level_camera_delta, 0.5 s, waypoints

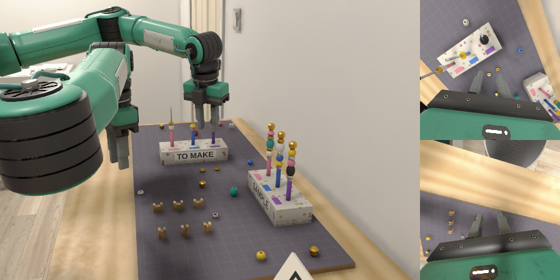R -192 321 734, 0 100 0, -61 0 79, 32. L -4 318 957, 5 99 11, 87 1 -50, 32. Base. Camera 450, 0 35 94, 100 0 0

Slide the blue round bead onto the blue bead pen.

R500500500 L621573517514528489500 B500500500
